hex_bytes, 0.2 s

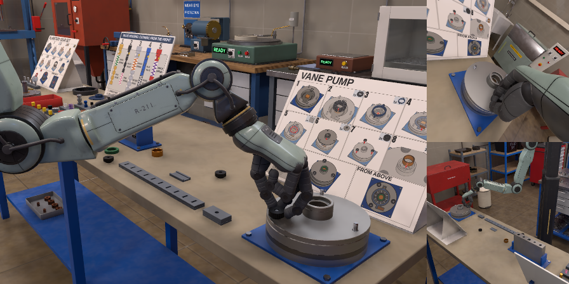R 122 352 699, 2 100 1, 94 -1 -34, 5, tips 25 43 146, 29 58 147, 9 76 151, -13 52 67. Base. Camera 430, 0 31 95, 100 0 0

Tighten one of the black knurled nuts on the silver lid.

800800800800800800FF480B81B8008007E28028017D68038008008008018007FB
